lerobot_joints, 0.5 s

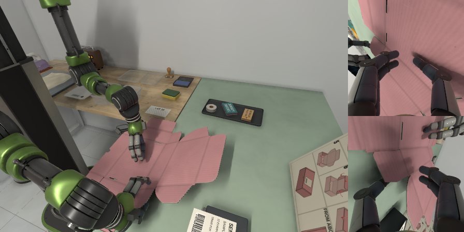R joints 8 19 71 16 -82 -105, 597 -146 53, 4 82 -57, -21 57 80, 55, tips 0 -37 145, 12 35 146, -12 35 146. L joints -23 -1 97 -6 -87 -45, 496 0 32, 37 -56 -74, -17 74 -65, 29, tips 0 24 145, 12 -23 146, -12 -23 146. Torso joints 701. Base. Camera 818 -402 588, -31 74 -59, 93 36 -4
{"right_j1.pos": 7.7, "right_j2.pos": 18.5, "right_j3.pos": 70.8, "right_j4.pos": 16.4, "right_j5.pos": -81.9, "right_j6.pos": -105.3, "right_grip.pos": 44, "right_thumb_x.pos": 0.0, "right_thumb_y.pos": -36.9, "right_thumb_z.pos": 145.4, "right_index_x.pos": 11.5, "right_index_y.pos": 35.4, "right_index_z.pos": 146.3, "right_middle_x.pos": -11.5, "right_middle_y.pos": 35.4, "right_middle_z.pos": 146.3, "left_j1.pos": -23.0, "left_j2.pos": -1.1, "left_j3.pos": 96.7, "left_j4.pos": -6.2, "left_j5.pos": -87.3, "left_j6.pos": -45.3, "left_grip.pos": 23, "left_thumb_x.pos": 0.0, "left_thumb_y.pos": 23.5, "left_thumb_z.pos": 145.3, "left_index_x.pos": 11.5, "left_index_y.pos": -22.7, "left_index_z.pos": 146.2, "left_middle_x.pos": -11.5, "left_middle_y.pos": -22.7, "left_middle_z.pos": 146.2, "t1.pos": 701.2, "forward.pos": 0.0, "left.pos": 0.0, "turn_left.pos": 0.0}

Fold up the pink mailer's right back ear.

{"right_j1.pos": 1.9, "right_j2.pos": 12.5, "right_j3.pos": 87.9, "right_j4.pos": 8.8, "right_j5.pos": -95.0, "right_j6.pos": -94.8, "right_grip.pos": 44, "right_thumb_x.pos": 0.0, "right_thumb_y.pos": -37.1, "right_thumb_z.pos": 145.5, "right_index_x.pos": 11.5, "right_index_y.pos": 35.8, "right_index_z.pos": 146.4, "right_middle_x.pos": -11.5, "right_middle_y.pos": 35.9, "right_middle_z.pos": 146.4, "left_j1.pos": -22.8, "left_j2.pos": -1.2, "left_j3.pos": 95.7, "left_j4.pos": -6.4, "left_j5.pos": -86.6, "left_j6.pos": -45.5, "left_grip.pos": 41, "left_thumb_x.pos": 0.0, "left_thumb_y.pos": 46.0, "left_thumb_z.pos": 148.2, "left_index_x.pos": 11.5, "left_index_y.pos": -23.1, "left_index_z.pos": 146.0, "left_middle_x.pos": -11.5, "left_middle_y.pos": -23.1, "left_middle_z.pos": 146.0, "t1.pos": 700.6, "forward.pos": 0.1, "left.pos": 0.0, "turn_left.pos": 0.0}
